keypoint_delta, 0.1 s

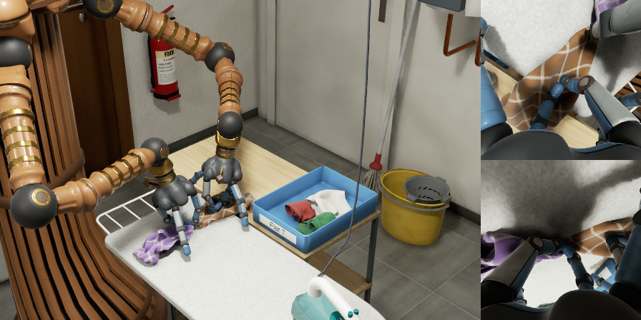R -189 1231 1654, 27 96 3, 96 -27 10, 0, tips 0 -2 174, 146 0 157, 4 11 177, -146 0 157. L -105 1229 1747, -19 97 -17, -73 -26 -63, 0, tips 0 10 180, 139 0 161, 0 -6 175, -140 0 160. Base. Camera 2124, -1 52 86, 100 2 0

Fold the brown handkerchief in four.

R496506494498501499498502499t500501500i500500500m496488493r500500500 L501510500496499500507502510t500507499i501500499m500494504r499499499 B500500500
